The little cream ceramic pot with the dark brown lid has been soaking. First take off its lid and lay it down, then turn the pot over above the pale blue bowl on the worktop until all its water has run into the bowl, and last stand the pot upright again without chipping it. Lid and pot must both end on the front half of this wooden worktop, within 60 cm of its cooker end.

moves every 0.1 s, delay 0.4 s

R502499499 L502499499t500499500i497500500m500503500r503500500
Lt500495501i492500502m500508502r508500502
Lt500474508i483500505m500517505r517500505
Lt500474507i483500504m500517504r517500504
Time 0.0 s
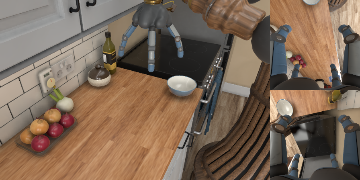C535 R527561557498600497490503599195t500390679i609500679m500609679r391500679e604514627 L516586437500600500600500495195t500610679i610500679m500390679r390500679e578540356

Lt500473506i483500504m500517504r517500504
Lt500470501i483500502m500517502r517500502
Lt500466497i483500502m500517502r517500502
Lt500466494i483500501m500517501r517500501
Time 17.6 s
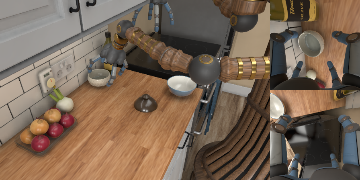C535 R527596557498600497490503599195t500390679i609500679m500609679r391500679e604549627 L462646507460589520588532536152t500586679i586500679m500415679r414500679e564594419

L497510502
L500510500
L501509498
L502506498
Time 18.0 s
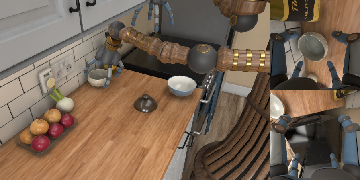C535 R527596557498600497490503599195t500390679i609500679m500609679r391500679e604549627 L457651510466593517590526535152t500586679i586500679m500415679r414500679e567590437

L503503499
hold
hold
hold
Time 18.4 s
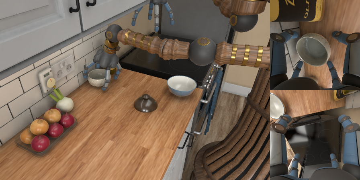C535 R527596557498600497490503599195t500390679i609500679m500609679r391500679e604548627 L455656511467593516590526535152t500586679i586500679m500415679r414500679e569590446

Lt500498500i499500500m500501500r501500500
Lt500492500i493500500m500507500r507500500
Lt500487500i488500500m500512500r512501500
Li488500500m500513500r513501500
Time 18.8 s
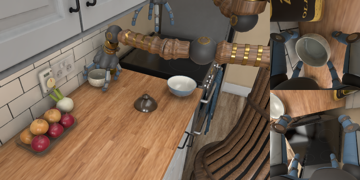C535 R528596557498600497490503599195t500390679i609500679m500609679r391500679e604549627 L455657511467593516590526535151t500586679i586500679m500415679r414500679e570589448

Li488500500m500513500r513500500
Lt500497500i488500500m500506500r512500500
Lt500497500i501500500m500499500r512500500
Lt500492500i502499500r505500500
Lt500488500r500500501
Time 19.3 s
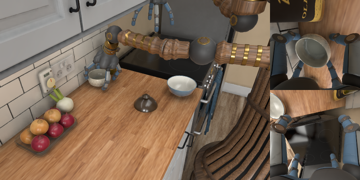C535 R527596557498600497490503599195t500390679i609500679m500609679r391500679e604549627 L455657511467593516590526535130t500574679i576500679m500425679r424500678e570590448

Lt500498500i492499500m501508500r506500500
Lt500496499i482499499m500517499r515500498
Lt500490498i474500497m500525497r523500495
Lt500489498i474499496m500524497r523499495
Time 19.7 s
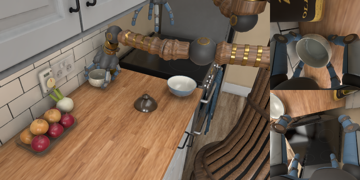C535 R527596557498600497490503599195t500390679i609500679m500609679r391500679e604549627 L455657511467593516590526535123t500569679i574501679m499426679r436500679e570590448

hold
Lm501522497r523498495
hold
Lt500490498
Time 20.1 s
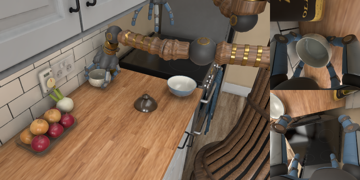C535 R527596557498600497490503599195t500390679i609500679m500609679r391500679e604549627 L454657511467593516590526535114t500564679i572501679m499430679r437501679e570590448

Lm502522497
hold
hold
L505497498
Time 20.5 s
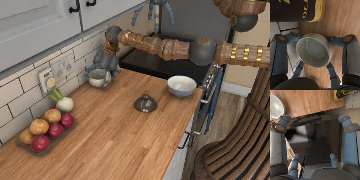C535 R527596557498600497490503599195t500390679i609500679m500609679r391500679e604549627 L455657511467593516590526535114t500564679i571502679m499430679r437501679e570590448

L506495497
L508490496
L511485494
L516484492
L521485490500501500500
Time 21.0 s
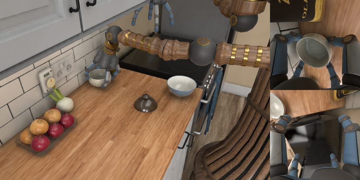C535 R527596557498600497490503599195t500390679i609500679m500609679r391500679e604549627 L455657511467593516590526535114t500564679i571502679m499430679r438501679e570590447

L525486490
L531488491501501499500
L537491492502501498500e499514465
L542494494502502498500e500515468
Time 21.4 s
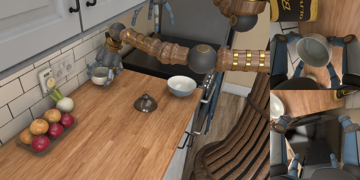C535 R527596557498600497490503599195t500390679i609500679m500609679r391500679e604549627 L460652508466593516590527535114t500564679i571502679m499430679r438501679e566591434

L546496497502502498500
L547496498i475497496
L547497498502501498500
L547496498502502498500
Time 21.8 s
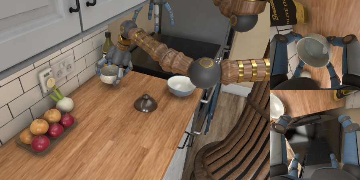C535 R527596557498600497490503599195t500390679i609500679m500609679r391500679e604549627 L474648505467593517590526534114t500564679i571502679m499430679r438501679e564595415

L546495497502502498500
L545493497503501497500e504511484
L544490497503501497500e505513485
L542485497505501497500e504508486
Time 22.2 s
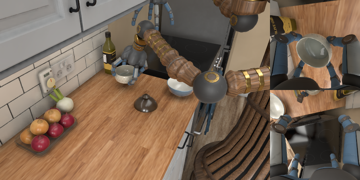C535 R527596557498600497490503599195t500390679i609500679m500609679r391500679e604549627 L494648504468593521591524533114t500564679i571502679m499430679r438501679e566600401

L541481496506500496500e504505485
L540480495506500495500e504504486
L539482495506500495500e505507487
L538486495505500496500e505509489
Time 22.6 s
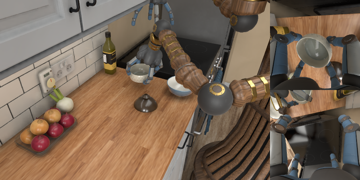C535 R527596557498600497490503599195t500390679i609500679m500609679r391500679e604549627 L513645503471592525592521532114t500564679i571502679m499430679r438501679e568605391

L537491496504500497500
L537494496504500497500
L536495495504500498500
L536496494503500498500
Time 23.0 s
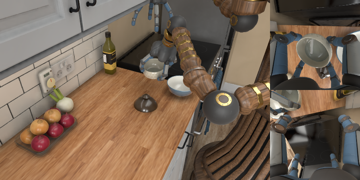C535 R527596557498600497490503599195t500390679i609500679m500609679r391500679e604549627 L531637501476591533593512534114t500564679i571502679m499430679r438501679e570608383

L537496495503500497500e506513493
L537497495504500497500
L537498495504500498500
L535498495503500498500
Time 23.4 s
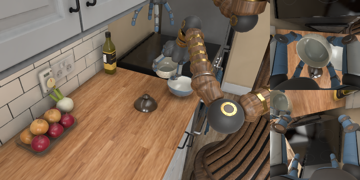C535 R527596557498600497490503599195t500390679i609500679m500609679r391500679e604549627 L547636499478590539593508535114t500564679i571502679m499430679r437501679e573612377

L531498496502500498500
L521498497502500498500
L511499498i475496496m503522496
L504499499
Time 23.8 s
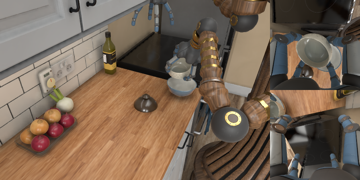C535 R527596557498600497490503599195t500390679i609500679m500609679r391500679e604549627 L563635497480588543593503536114t500564679i571502679m499430679r437501679e576617373

hold
hold
hold
L502498499
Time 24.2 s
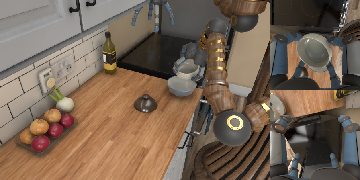C535 R527596557498600497490503599195t500390679i609500679m500609679r391500679e604549627 L570635497482587545593501536114t500564679i571502679m499430679r438501679e578620372

hold
hold
hold
hold
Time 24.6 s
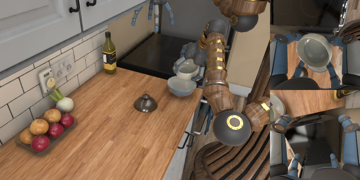C535 R527596557498600497490503599195t500390679i609500679m500609679r391500679e604549627 L570635497482587545593500536114t500564679i571502679m499430679r438501679e577620372

hold
hold
hold
Lr523497495
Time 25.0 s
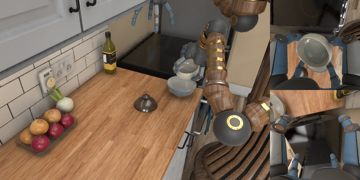C535 R527596557498600497490503599195t500390679i609500679m500609679r391500679e604549627 L570635497482587545593500536114t500564679i571502679m499430679r438501679e577620372

hold
hold
hold
hold
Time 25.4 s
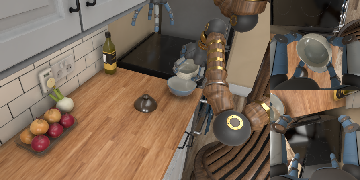C535 R527596557498600497490503599195t500390679i609500679m500609679r391500679e604549627 L570635497482587545593500536114t500564679i571502679m499430679r438501679e577620372

hold
hold
hold
hold
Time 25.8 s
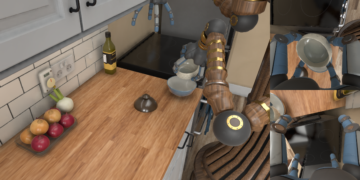C535 R527596557498600497490503599195t500390679i609500679m500609679r391500679e604549627 L570635497482587545593500536114t500564679i571502679m499430679r438501679e577620372

hold
hold
hold
hold
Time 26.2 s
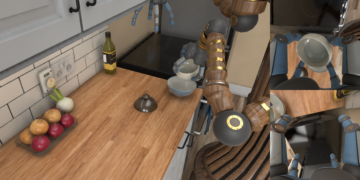C535 R527596557498600497490503599195t500390679i609500679m500609679r391500679e604549627 L570635497482587545593500536114t500564679i571502679m499430679r438501679e577620372

hold
hold
hold
hold
